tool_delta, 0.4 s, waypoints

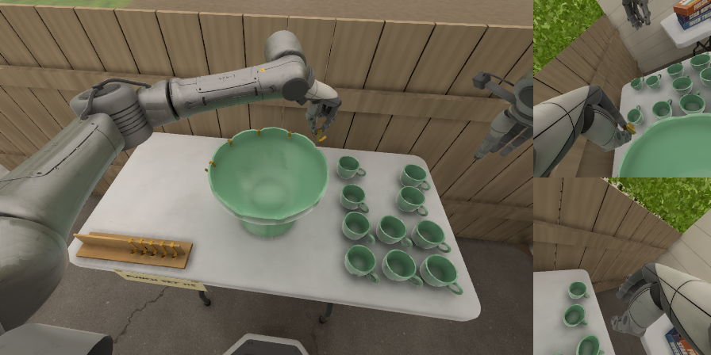R 491 380 395, -1 100 2, 84 0 54, 34, tips 14 25 134, 25 76 136, 6 76 136, -11 77 131. L 143 430 530, 0 100 3, -95 1 -31, 0, tips 17 -38 134, 17 -62 136, 7 -49 68, -11 -47 60. Base. Head 7 50. Camera 727, 0 77 64, 100 0 0

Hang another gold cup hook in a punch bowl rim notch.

R500500500t500499500i500500500m500500500r500501500 L505491535499503479499t500488496i502512496m500500500r500501500 B500500500
